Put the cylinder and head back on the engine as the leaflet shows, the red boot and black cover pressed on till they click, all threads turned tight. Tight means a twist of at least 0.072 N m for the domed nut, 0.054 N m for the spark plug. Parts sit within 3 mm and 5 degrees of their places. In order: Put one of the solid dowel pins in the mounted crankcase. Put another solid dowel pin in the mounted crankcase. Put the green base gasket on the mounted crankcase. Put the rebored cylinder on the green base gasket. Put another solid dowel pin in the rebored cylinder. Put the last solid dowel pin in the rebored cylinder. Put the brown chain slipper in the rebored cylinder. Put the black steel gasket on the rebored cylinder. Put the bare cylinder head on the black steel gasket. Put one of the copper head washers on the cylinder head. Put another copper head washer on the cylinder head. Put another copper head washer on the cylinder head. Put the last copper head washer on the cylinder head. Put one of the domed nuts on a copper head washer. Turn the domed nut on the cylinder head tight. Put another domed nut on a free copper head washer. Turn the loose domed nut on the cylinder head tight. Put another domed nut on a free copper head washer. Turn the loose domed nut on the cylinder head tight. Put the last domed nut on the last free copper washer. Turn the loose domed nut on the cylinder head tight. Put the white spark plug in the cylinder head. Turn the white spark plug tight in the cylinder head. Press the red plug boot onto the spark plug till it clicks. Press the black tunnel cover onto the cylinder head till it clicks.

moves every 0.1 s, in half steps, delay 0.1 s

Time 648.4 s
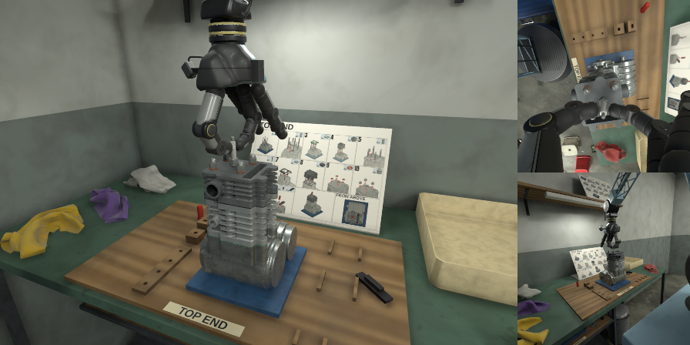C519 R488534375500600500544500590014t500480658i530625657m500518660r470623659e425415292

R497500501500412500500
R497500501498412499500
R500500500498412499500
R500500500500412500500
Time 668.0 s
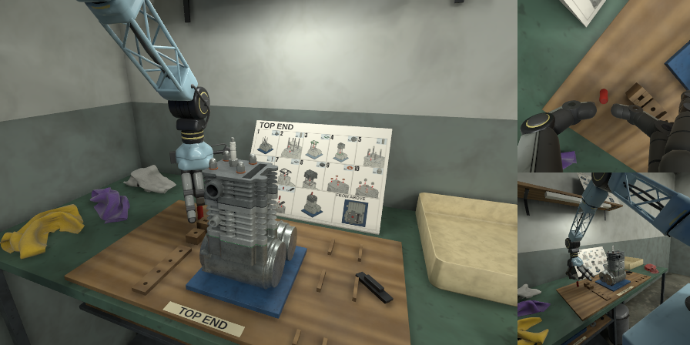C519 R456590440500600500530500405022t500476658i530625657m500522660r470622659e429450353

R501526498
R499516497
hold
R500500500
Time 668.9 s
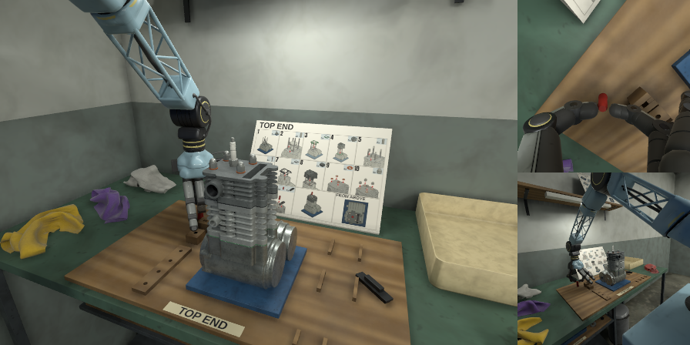C519 R456595440500600500530500405014t500480658i530625657m500517660r470621660e429452355

Rt500503500m500495500
Rt500503500m500495500
Rt500500499i500499501m500498499
Rt500502498i500495504m500496497r500501499
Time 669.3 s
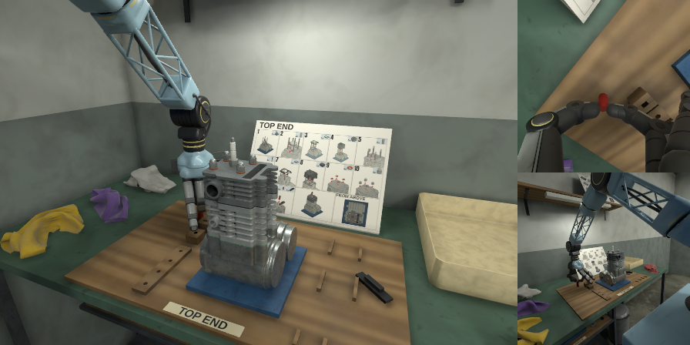C519 R456595440500600500530500405009t500482659i530625657m500514661r470621660e429452355

Ri500493506m500495496r500496503
Rt500503498i500493506r500493506
Rt500504498i500492506m500494498r500493506
Ri500492506r500495504
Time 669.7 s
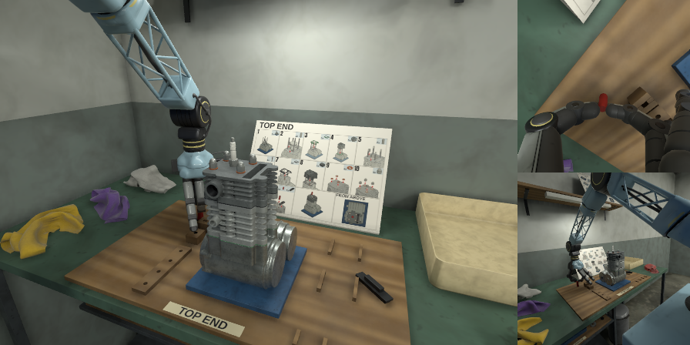C519 R456595440500600500530500405008t500482658i530618663m500513659r470614666e430452355

Ri500492506r500495503
Rt500504498i500492505m500494497r500497502
Rt500505498i500492505r500498501
R500496500i500492505r500496503
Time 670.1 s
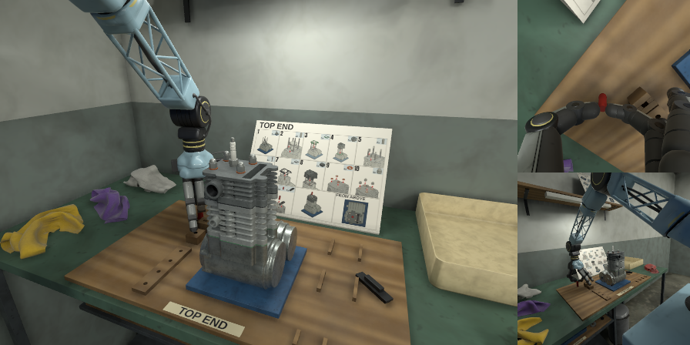C519 R456595440500600500530500405007t500482658i530608670m500513660r470609670e430452355

R500476500i500492504
R500448500
R500416500t500504498i500496502r500501499
R500392500i500496502e488458459
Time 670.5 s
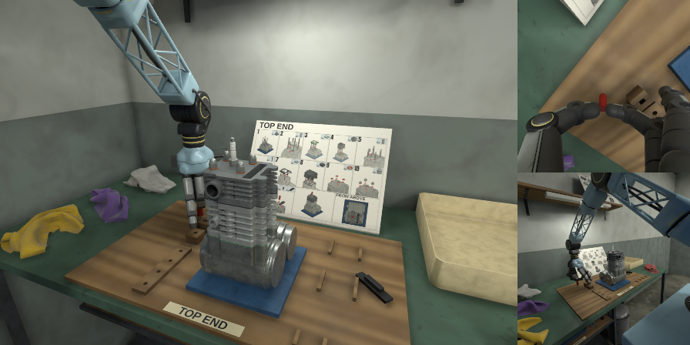C519 R456588440500600500530500405007t500483658i530599674m500513660r470605672e428447351

R500376500e486454454
R501366498e485454453
R500362496497502501500e484456455
R503364490
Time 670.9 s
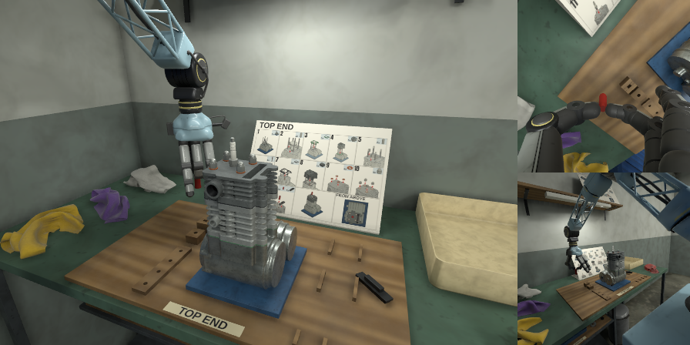C519 R456563440500600501530500405007t500483658i530596676m500513660r470603674e425438341

R512368477
R520374459500500500500
R532388433
R543406414
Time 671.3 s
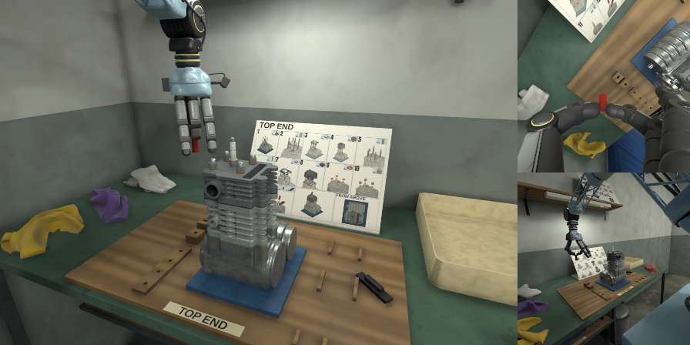C519 R459536434501600500529500404007t500483658i530596676m500513660r470602674e421428329

R551428398
R554446388
R557460383
R559468380
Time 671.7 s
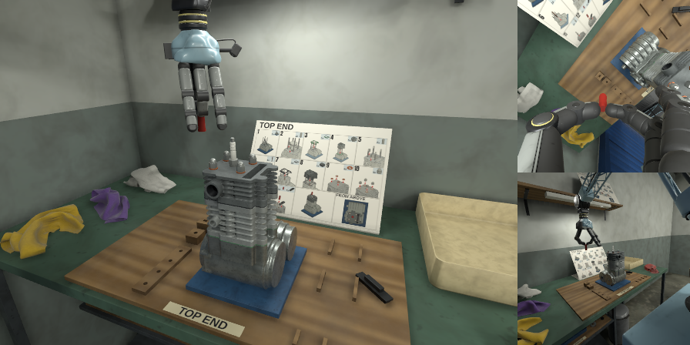C519 R469522413500600501529501404007t500483658i530596676m500513660r470602674e419419311

R560472378498502499500
R559472380
R555472387
R550478400
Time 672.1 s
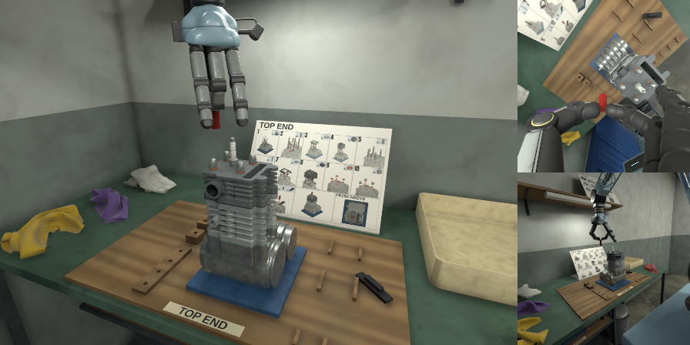C519 R481516388501600501529501404007t500483658i530596676m500513660r470602674e415414297

R535494428
R520510459
R509514484
hold
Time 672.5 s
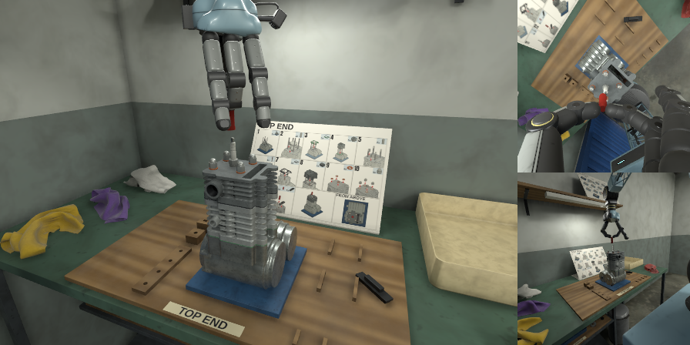C519 R487516375500600501529501404007t500483658i530596676m500513660r470602674e414412292

hold
hold
hold
hold
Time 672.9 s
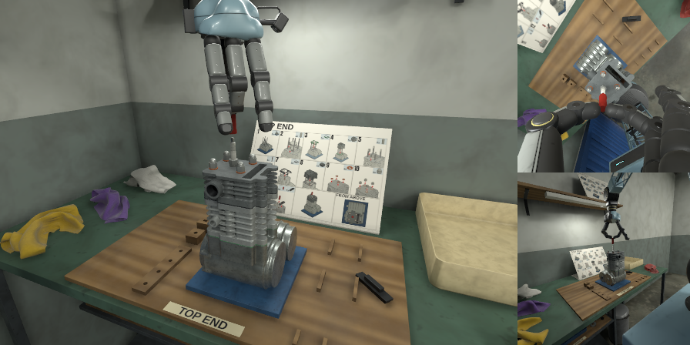C519 R488516375501600500529500404007t500483658i530596676m500513660r470602674e414412292

R504504502499500502500
R506506501
R504510500
R498508499
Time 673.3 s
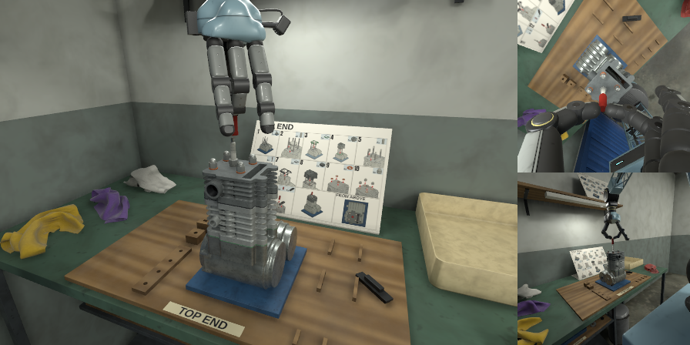C519 R489517375500600500529500404007t500483658i530596676m500513660r470602674e415413293

R496508498
R498508499
R500514500
R500520500
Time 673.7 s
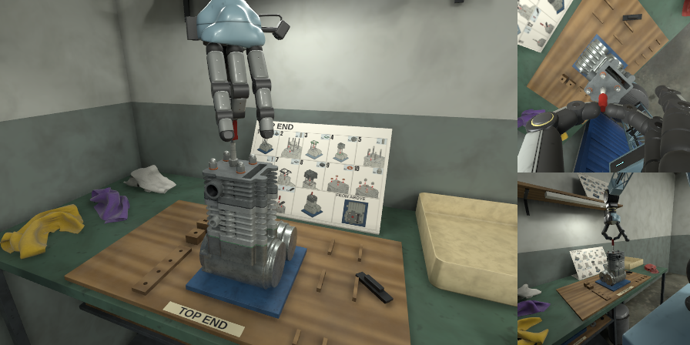C519 R488519375500600500529500404007t500482658i530596676m500513660r470602674e415413294

R500526500
R500524500
R500516500502500501500
hold
